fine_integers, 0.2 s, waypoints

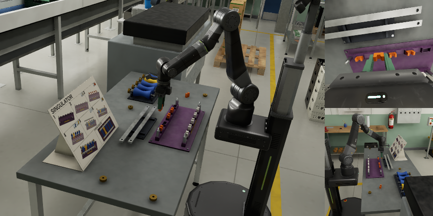R 467 218 130, 0 -1 -100, -4 -100 1, 29. Base. Camera 82 1790 916, 21 -87 -44, -96 -28 9
46721,21823,13017,31347,-571,74,2932,0,0,0

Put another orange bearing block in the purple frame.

43745,23319,11771,31429,-24,70,32,-3,-4,1
